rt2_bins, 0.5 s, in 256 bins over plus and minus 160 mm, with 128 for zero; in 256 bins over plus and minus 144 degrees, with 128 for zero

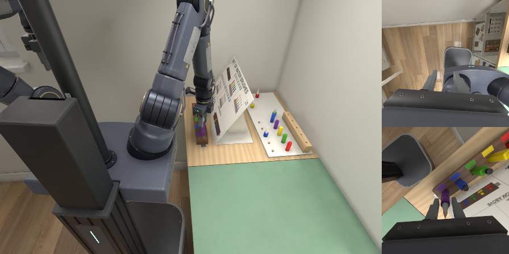R 307 -328 118, 0 0 -100, 91 -42 0, 31. L 236 235 422, 0 0 -100, 0 -100 0, 40. Base. Camera -495 -352 806, 74 8 -67, 9 -100 -2

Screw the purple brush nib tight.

0 128 128 128 128 128 142 219 128 128 128 128 128 128 161 128 128 128
